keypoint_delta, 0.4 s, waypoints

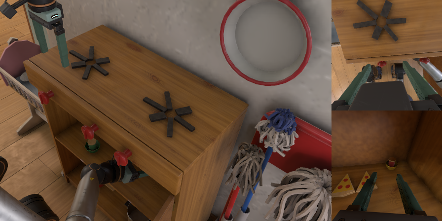R 15 858 605, 78 39 49, 54 -1 -84, 48. L -265 489 679, 0 100 0, 77 0 -64, 80. Camera 1283, 4 71 71, 100 -6 0

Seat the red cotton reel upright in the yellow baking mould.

R463488453412499547454499589 L500500500
